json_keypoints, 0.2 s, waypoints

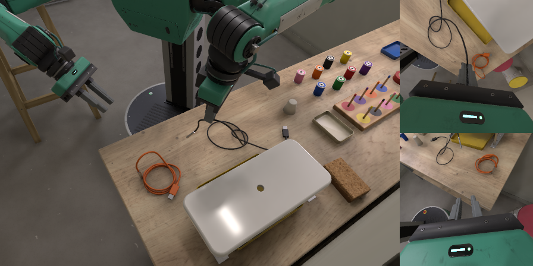R 573 120 117, -8 73 -68, 100 10 -2, 22. L 558 413 197, 4 -12 -99, 100 -2 4, 2. Camera 957 550 664, -58 -23 -78, -41 91 3
{"right": {"points": [583.1, 32.9, 198.1, 552.3, 118.3, 116.9, 594.4, 122.4, 116.3]}, "left": {"points": [553.3, 427.6, 316.2, 569.2, 412.5, 197.7, 547.2, 412.9, 196.8]}}

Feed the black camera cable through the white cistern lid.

{"right": {"points": [583.0, 30.1, 200.0, 552.5, 115.5, 118.7, 594.5, 119.5, 118.0]}, "left": {"points": [570.3, 446.0, 360.1, 586.8, 463.6, 242.1, 566.9, 465.5, 241.3]}}
